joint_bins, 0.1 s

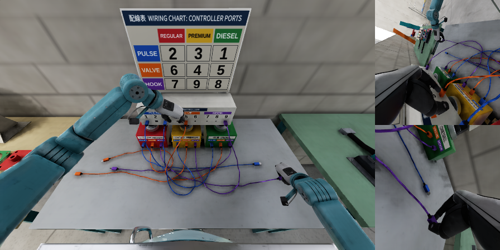R joints -22 32 10 116 8 -54 -1, 350 -447 67, 6 -43 -90, 99 11 1, 1, tips 15 35 124, 16 59 125, 6 44 68. L joints 59 26 -48 101 65 -77 -45, 506 55 290, 41 2 -91, 6 100 5, 15, tips 16 -26 125, 16 -69 125, 6 -43 74. Torso joints 406. Base. Head 0 46. Camera 119 0 664, 69 0 -72, 0 -100 0

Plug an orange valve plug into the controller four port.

129 139 127 139 142 120 123 1 128 128 128 128 128 128 128 128 127 125 138 130 141 121 123 142 40 128 128 128 128 128 128 128 128 128 128 128 128 128 128 128
